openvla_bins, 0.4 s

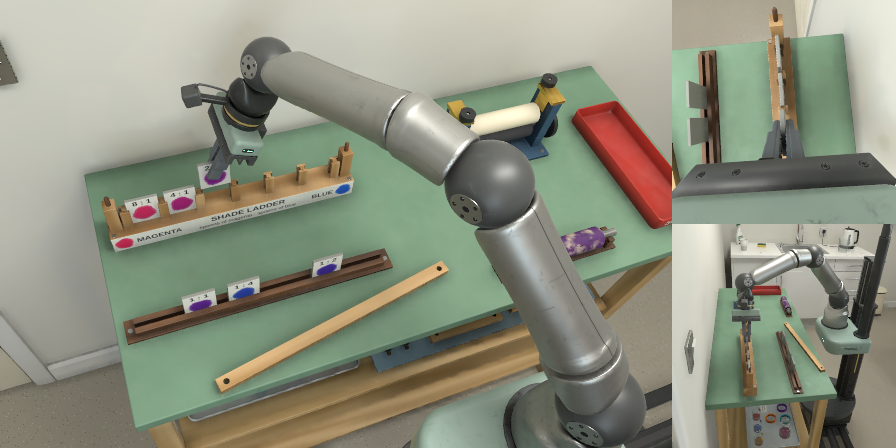R -201 -90 1008, -47 60 65, -35 -80 48, 5. Base. Camera 940, 10 -55 -83

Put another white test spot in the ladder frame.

128 130 131 128 128 128 0 128 128 128
